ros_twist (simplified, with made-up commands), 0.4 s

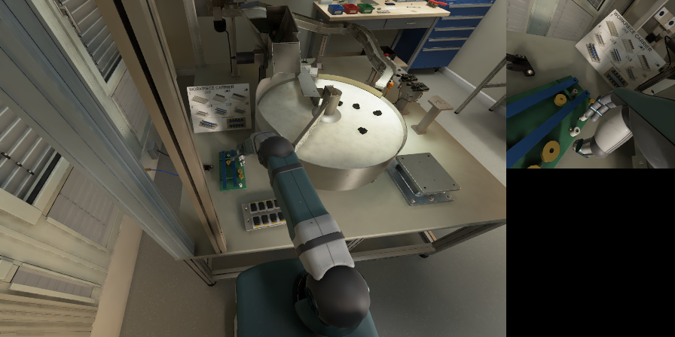R 760 166 57, 0 0 -100, 98 21 0, 47, tips 16 16 125, 24 78 125, 7 78 125. Base. Camera 15 167 919, 62 -5 -79, -8 -100 0

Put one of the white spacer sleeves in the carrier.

twist: {linear: {x: -0.001, y: 0.004, z: -0.041}, angular: {x: 0.00, y: 0.00, z: 0.00}}
gripper: {position: 0.033}
thumb: {thumb_x: -0.001, thumb_y: 0.017, thumb_z: 0.000}
index: {index_x: 0.000, index_y: -0.015, index_z: 0.000}
middle: {middle_x: 0.000, middle_y: -0.015, middle_z: 0.000}
cmd_vel: {linear: {x: 0.000, y: 0.000}, angular: {z: 0.000}}
